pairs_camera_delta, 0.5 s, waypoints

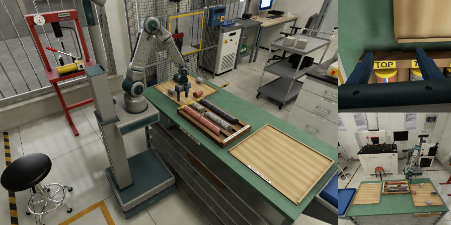R 99 -108 1452, 2 79 61, 77 -40 50, 68. Base. Camera 886, -1 -80 -60

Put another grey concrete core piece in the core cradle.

position x=-68 y=-105 z=+151 rotation rx=+0.1 ry=-7.2 rz=-5.0 | base forward=+0 left=+0 turn_left=+0.0
